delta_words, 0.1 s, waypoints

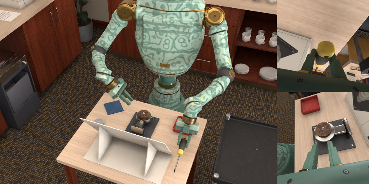R -73 1204 1281, 65 71 -27, -39 1 -92, 23. L 199 1267 1027, -20 89 -41, 94 6 -33, 32. Base. Camera 1342, -1 66 75, 100 2 0

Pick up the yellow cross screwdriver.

R right 0 tipaway 0 L left 1 up 27 away 12 tipaway 8 ccw 5 tipleft 2 close 32 B500500500
